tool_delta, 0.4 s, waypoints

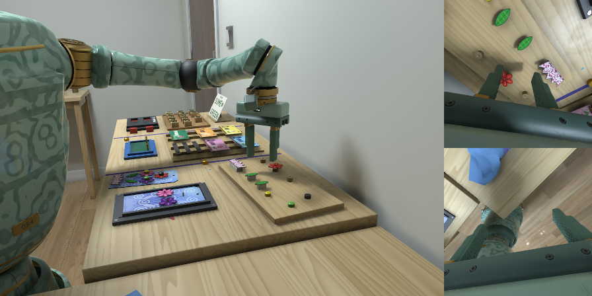R -258 78 233, 0 100 0, -30 0 -95, 110. L 84 240 696, -1 100 -1, -81 0 58, 49. Base. Camera 1103, -1 31 95, 100 3 0

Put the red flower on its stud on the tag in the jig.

R500500500 L469479512501499528500 B500500500
